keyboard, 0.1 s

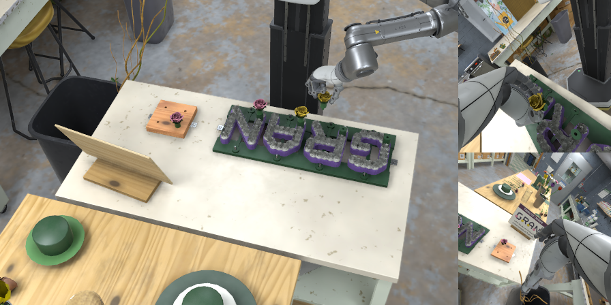R -251 992 1586, 0 100 0, -39 0 -92, 104, tips 9 -10 133, 25 112 135, 7 113 135, -11 113 131. L 233 1260 1295, -1 100 0, 80 1 -60, 37, tips 14 -24 134, 25 -77 135, 7 -77 135, -11 -46 60. Base. Camera 1460, -4 76 65, 100 5 0

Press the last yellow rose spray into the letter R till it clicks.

L> d17 f10 s4 x15
